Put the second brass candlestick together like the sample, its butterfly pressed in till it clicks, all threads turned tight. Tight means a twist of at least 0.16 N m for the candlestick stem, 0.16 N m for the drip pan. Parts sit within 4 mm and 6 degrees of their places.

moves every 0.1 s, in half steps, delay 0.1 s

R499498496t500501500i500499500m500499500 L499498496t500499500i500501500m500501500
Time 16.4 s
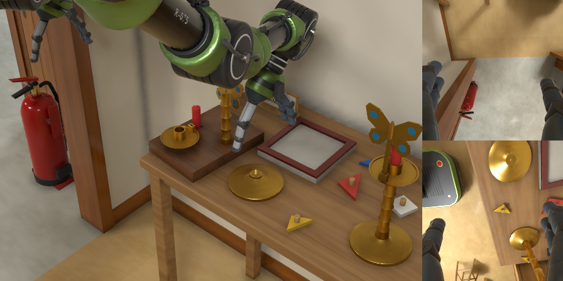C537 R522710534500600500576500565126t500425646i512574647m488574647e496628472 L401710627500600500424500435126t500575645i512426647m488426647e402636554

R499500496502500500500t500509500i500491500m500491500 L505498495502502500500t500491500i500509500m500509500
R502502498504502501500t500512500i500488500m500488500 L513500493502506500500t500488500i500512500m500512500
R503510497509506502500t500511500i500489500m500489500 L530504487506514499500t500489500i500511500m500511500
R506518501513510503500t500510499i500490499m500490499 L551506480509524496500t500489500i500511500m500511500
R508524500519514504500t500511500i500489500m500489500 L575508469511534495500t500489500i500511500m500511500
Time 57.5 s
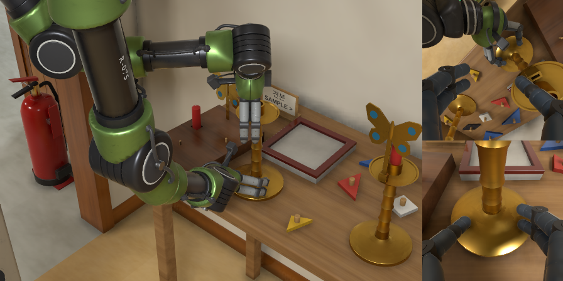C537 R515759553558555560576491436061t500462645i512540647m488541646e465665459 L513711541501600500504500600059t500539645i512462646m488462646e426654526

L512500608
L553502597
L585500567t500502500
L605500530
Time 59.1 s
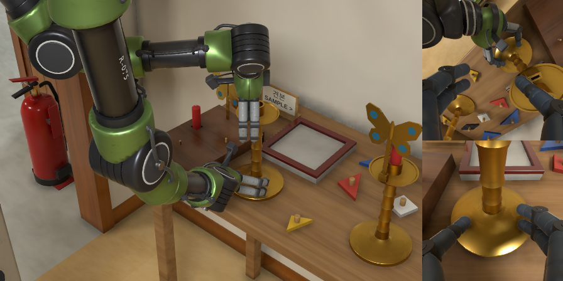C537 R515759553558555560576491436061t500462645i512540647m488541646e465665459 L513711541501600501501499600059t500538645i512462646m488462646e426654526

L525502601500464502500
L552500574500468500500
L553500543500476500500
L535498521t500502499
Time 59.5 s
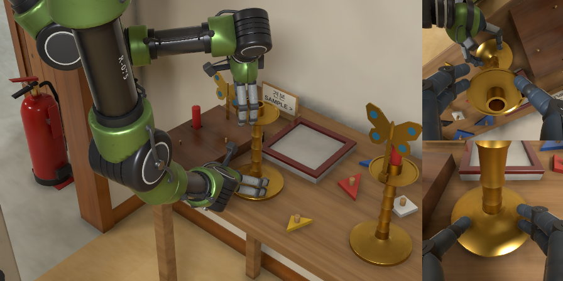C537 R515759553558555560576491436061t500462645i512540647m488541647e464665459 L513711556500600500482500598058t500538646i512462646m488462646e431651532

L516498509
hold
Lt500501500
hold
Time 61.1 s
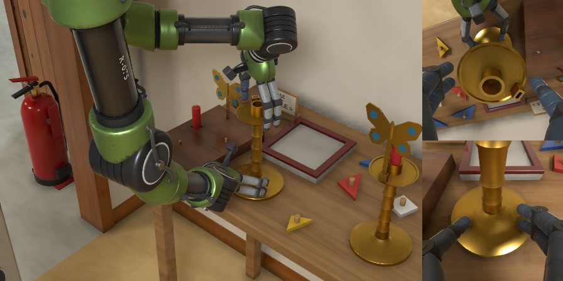C537 R515759553558555560576491436061t500462645i512540647m488541646e464665459 L520714559500600500457500590101t500560646i512442647m488442647e444641534

L500508500t500488500i500509500m500509500
Lt500506499i500494499m500495499
L500502500t500503499i500499499m500499499
Lt500489500i500509500m500509500
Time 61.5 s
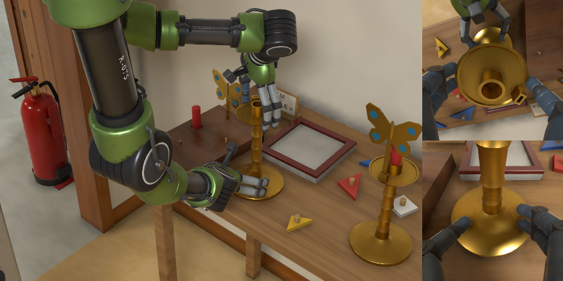C537 R515759553558555560576491436061t500462645i512540647m488541646e464665459 L520715559500600500456500590092t500555646i512446647m488446647e444640534

Lt500472498i500522500m500522500
Lt500462494i500529498m500529498
Lm500528498
Lt500463493i500530497m500531497
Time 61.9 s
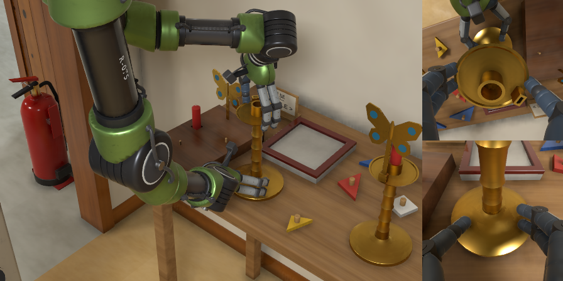C537 R515759553558555560576491436061t500462645i512540647m488541646e464665459 L520715559500600500456500590084t500550645i512449647m488449646e444640534

Lt500466494i500528497m500529497
Lt500468496i500527498m500528498
Lt500470496i500525498m500526498
L500496500t500472497i500523499m500524499
Lt500474498i500521499m500523499
L500496500500506500500t500475498i500520499m500521499
L500496500500518500500
L500496500500534500500t500474498i500521499m500522499
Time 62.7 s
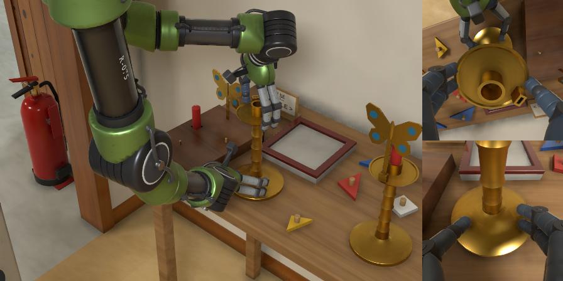C537 R515759553558555560576491436061t500462645i512540647m488541646e464665458 L520715559500600500458500591085t500551645i512450647m488449646e444640534

L500496500500548500500
L500496500500556500500
L500496500500558500500t500473497
L500496500500558500500
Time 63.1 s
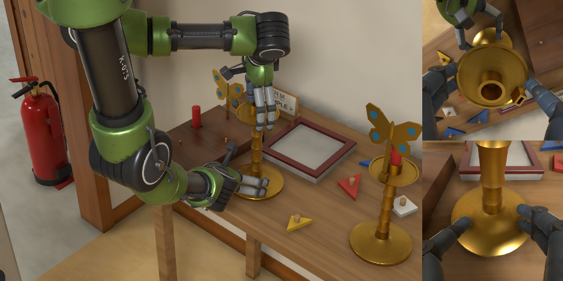C537 R515759553558555560576491436061t500462645i512540647m488541646e464665458 L520715559500600500482500598085t500551645i512450647m488449646e440644534

L500496500500554500500
L498496500500552500500
L498496500500548498500
L498496500500546498500
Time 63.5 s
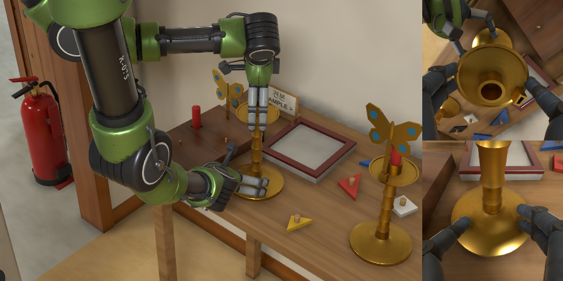C537 R515759553558555560576491435061t500462645i512540647m488541646e464665458 L520715559499600500511500599085t500551645i512450647m488449646e434648533

L498496500500542498500
L498496500500538500500
L500496500500536500500
L500496500500532500500
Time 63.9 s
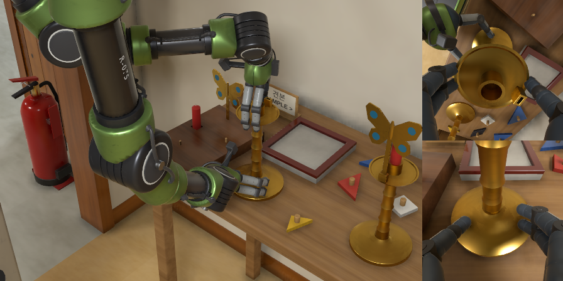C537 R515759553558555560576491435061t500462645i512540647m488541646e464665458 L520715559500600500533500594085t500551645i512450647m488449646e430652533

L498496500500530500500
L498496500500524500500
hold
hold
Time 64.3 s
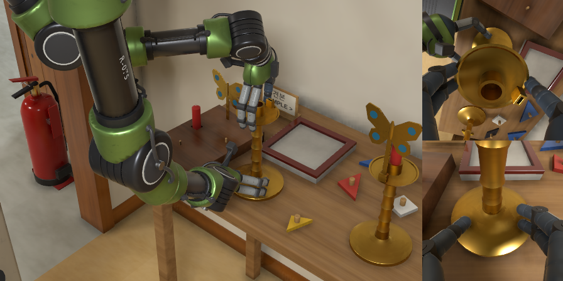C537 R515759553558555560576491435061t500462645i512540647m488541646e464665458 L520715559500600500547500588085t500551645i512450647m488449646e427653533

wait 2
Lt500480499i500516500m500517500
Lt500493500i500505500m500506500
Lt500501500i500499500m500499500
L498496500t500502500i500498500m500498500
L498496500t500503500i500497500m500497500
Lt500503500i500496500m500496500
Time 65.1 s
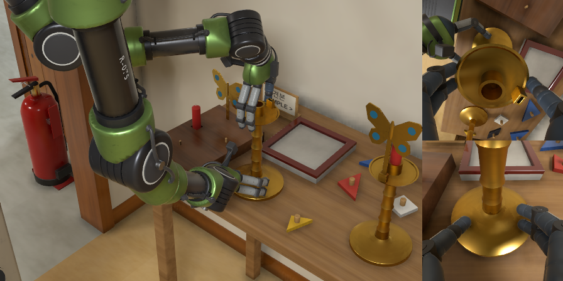C537 R515759553558555560576491435061t500462645i512540647m488541646e464665459 L520715559500600500548500587089t500553645i512447647m488447646e427653533

Lt500509500i500491500m500491500
Lt500507500i500494500m500494500
Lt500504500m500497500
hold
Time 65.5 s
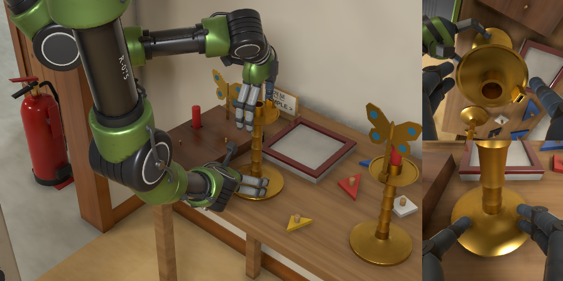C537 R515759553558555560576491435061t500462645i512540647m488541646e465665459 L520715559500600500549500587104t500561645i512440647m488440647e427653533

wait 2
L500496500
L500490500
L500478500t500495500i500504500m500504500
L500458500t500487500i500512500m500512500
L495442505t500487500m500512500
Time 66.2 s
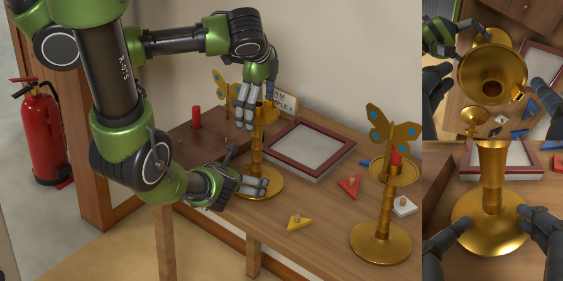C537 R515759553558555560576491435061t500462645i512540647m488541646e464665459 L520713559500600500549500587103t500560645i512440647m488440647e426653533

L481436525t500487500i500512500m500512500
L462444550t500487500i500512500m500512500
L441466577t500487500i500512500m500512500
L427488596t500488500i500512500m500512500
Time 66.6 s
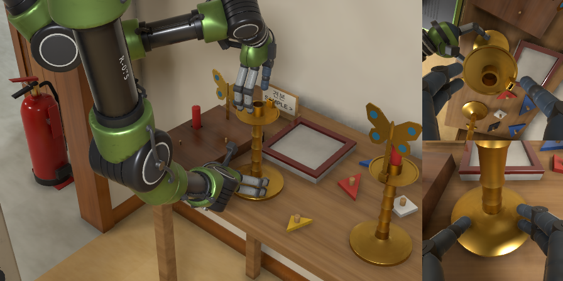C537 R515759553558555560576491436061t500462645i512540647m488541646e465665459 L518704562500600501549500587072t500544645i512455647m488455647e424654534

L420510608500498500500t500488500i500512500m500512500
L418524611498498500500t500495500i500511500m500511500
L420540608498496500500t500495500i500505500m500505500
L423554604497496503500t500499500i500501500m500501500
